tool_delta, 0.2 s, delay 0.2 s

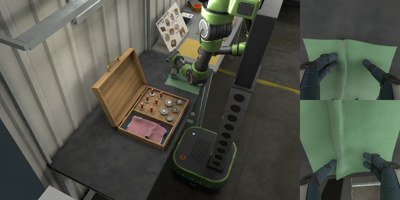R 343 1338 1461, 0 100 0, 45 0 89, 63, tips 0 -41 146, 12 39 147, -12 39 147. L 195 1338 1536, 0 100 -1, 44 1 90, 61, tips 0 40 146, 12 -38 146, -12 -38 147. Base. Camera 1357, 0 73 69, 100 0 0

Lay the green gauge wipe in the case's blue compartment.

R500499503500500500501t500500500i500500500m500500500 L500500506500500500501t500500500i500500500m500500500 B500500500
